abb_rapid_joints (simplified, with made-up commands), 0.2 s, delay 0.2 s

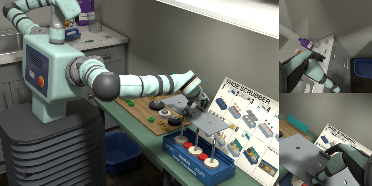R joints 103 137 -105 108 139 -53 3, 350 -541 224, 7 28 -96, 99 -11 4, 79, tips 13 -7 104, 17 84 105, 3 85 105. L joints 109 121 -76 126 119 -110 103, 380 450 343, 0 0 -100, -76 -64 0, 81, tips 13 10 103, 18 -89 104, 3 -90 105. Torso joints 219. Base. Camera -543 -1285 862, 57 69 -45, 78 -63 2
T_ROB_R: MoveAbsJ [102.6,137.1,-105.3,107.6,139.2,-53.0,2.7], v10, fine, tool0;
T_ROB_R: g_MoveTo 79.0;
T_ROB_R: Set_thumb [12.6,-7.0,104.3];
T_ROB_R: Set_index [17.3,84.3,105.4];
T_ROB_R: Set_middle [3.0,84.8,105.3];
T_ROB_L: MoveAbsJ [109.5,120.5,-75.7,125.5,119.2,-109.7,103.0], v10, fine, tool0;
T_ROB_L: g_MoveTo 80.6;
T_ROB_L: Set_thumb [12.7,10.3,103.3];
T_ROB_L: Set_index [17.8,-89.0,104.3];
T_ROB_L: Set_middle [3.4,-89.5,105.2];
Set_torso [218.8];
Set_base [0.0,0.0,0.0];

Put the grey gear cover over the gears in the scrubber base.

T_ROB_R: MoveAbsJ [105.9,137.1,-111.8,96.8,146.9,-57.6,-9.1], v300, fine, tool0;
T_ROB_R: g_MoveTo 64.2;
T_ROB_R: Set_thumb [12.3,21.9,106.4];
T_ROB_R: Set_index [16.7,65.5,107.5];
T_ROB_R: Set_middle [3.4,74.0,105.5];
T_ROB_L: MoveAbsJ [109.4,120.5,-75.8,125.5,119.0,-109.6,102.9], v10, fine, tool0;
